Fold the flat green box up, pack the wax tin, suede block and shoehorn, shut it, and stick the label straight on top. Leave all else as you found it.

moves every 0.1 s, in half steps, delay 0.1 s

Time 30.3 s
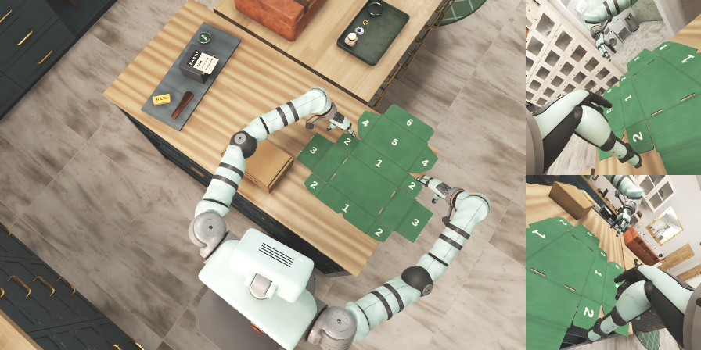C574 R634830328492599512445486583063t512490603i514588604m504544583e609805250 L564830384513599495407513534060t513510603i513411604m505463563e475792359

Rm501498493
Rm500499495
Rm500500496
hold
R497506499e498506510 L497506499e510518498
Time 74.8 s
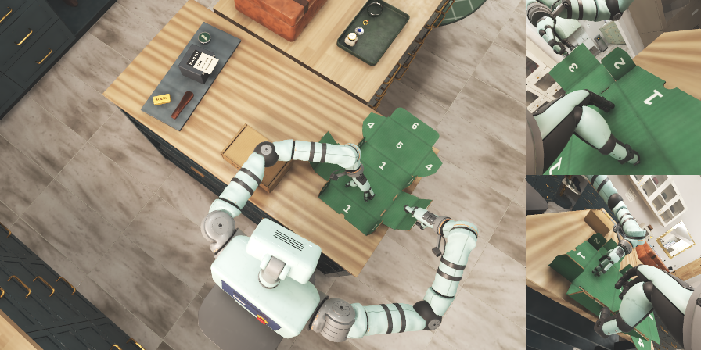C574 R621832304491599511435486574026t515513591i513567593m505537563e622827224 L581859334494599485420504560080t513508603i517415606m503414605e494814358

Rt498483512i503518510m498532539
Rt499481507i504513505m499550531
Rt499488502m500538516
Rt502493500i502503500m500523502
Rt501497499m500511499
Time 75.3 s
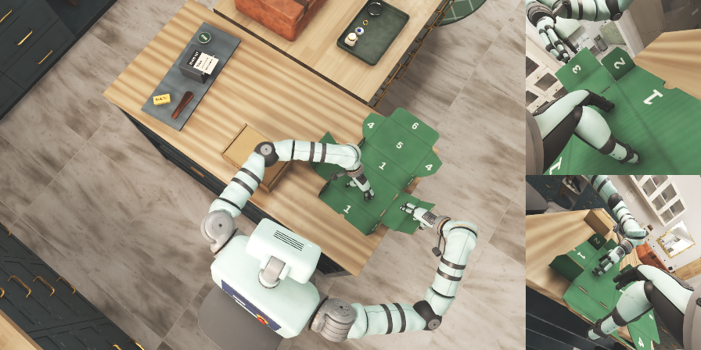C574 R621832304491599511435486574080t513490603i517587605m504583606e622827224 L581859334494599485420504560080t513507604i517415606m503414605e494814358

hold
Ri500501500
Rm500501500
R493498499501500497500t499507502i500496501m500494500
R475498494508500490500t499513502i500490501m500489500
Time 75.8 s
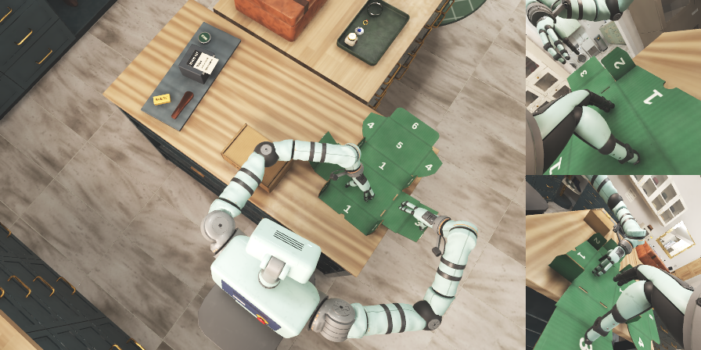C574 R620832304491599511435486574080t513489603i518588604m504589605e622827224 L581859334494599485420504560080t513507604i517415606m503414605e494814358

R458498490515502484500t499513501i500486500m500487500e493530475
R453496488518502481500t500510501i500489500m500487501e491534476
R456496489518502481500t500507500i500489500m500488500 Lm499501502
R456498489517502484500i500488500m500488500
R456498489517500484500t500502498i500488500m500488500
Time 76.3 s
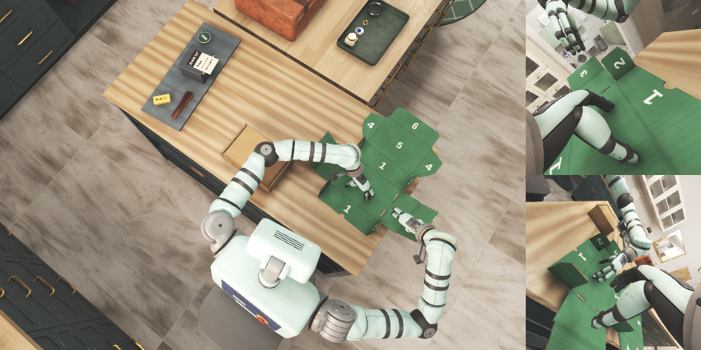C574 R610832302508596526434486574052t513505606i517570606m504570605e620833218 L581859334494599485420504560080t513507604i517415606m503414605e494814358

R456498489516500482500t500506499i500490500m500489500
R456500489516502482500t500511500i500495500m500495500 Lm499501501
R456502489517502484500t500511500i500497500m500497500
R458510490515500484500t500505500i500498500
R464524494511500486500t501509498i500491498m500495499e480544494
